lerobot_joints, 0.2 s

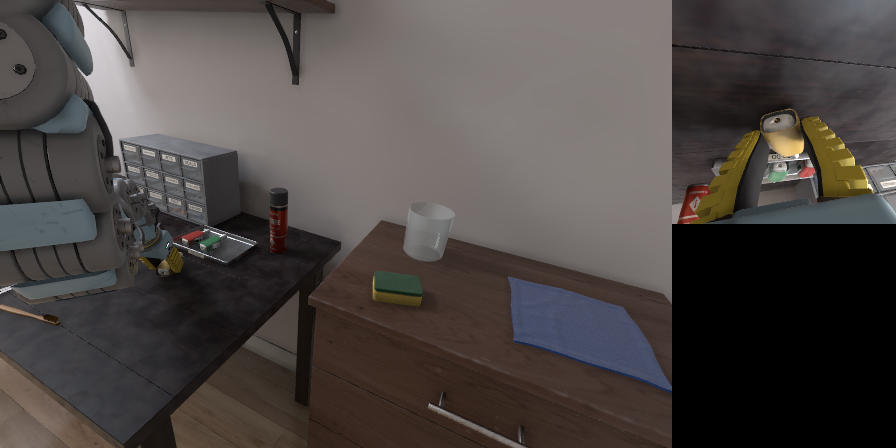R joints -111 -7 0 29 -14 -23 32, 39 366 32, 5 50 -87, -99 14 3, 37. Torso joints 501. Base. Camera 364 -373 514, 12 90 -42, 99 -10 8
{"j1.pos": -111.4, "j2.pos": -6.6, "j3.pos": -0.1, "j4.pos": 28.9, "j5.pos": -13.9, "j6.pos": -23.0, "j7.pos": 31.9, "grip.pos": 40, "t1.pos": 500.9, "forward.pos": 0.0, "left.pos": 0.0, "turn_left.pos": 0.0}

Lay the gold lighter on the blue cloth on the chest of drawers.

{"j1.pos": -110.4, "j2.pos": -7.0, "j3.pos": 0.6, "j4.pos": 30.1, "j5.pos": -12.4, "j6.pos": -24.2, "j7.pos": 30.7, "grip.pos": 33, "t1.pos": 500.9, "forward.pos": -0.1, "left.pos": 0.0, "turn_left.pos": 0.0}
